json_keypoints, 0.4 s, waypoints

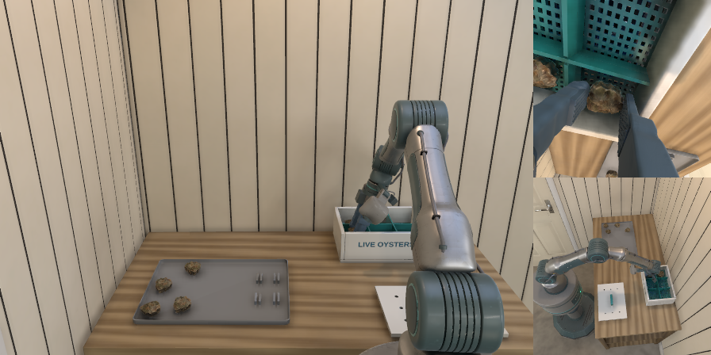R 646 260 88, -13 28 -95, -94 -34 2, 44. Base. Camera -646 42 755, 87 35 -35, 37 -93 -2
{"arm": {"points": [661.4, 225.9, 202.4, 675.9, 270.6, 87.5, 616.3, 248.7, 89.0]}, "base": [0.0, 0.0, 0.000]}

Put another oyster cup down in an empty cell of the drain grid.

{"arm": {"points": [661.8, 226.4, 186.8, 680.9, 272.7, 71.7, 611.8, 247.4, 73.5]}}
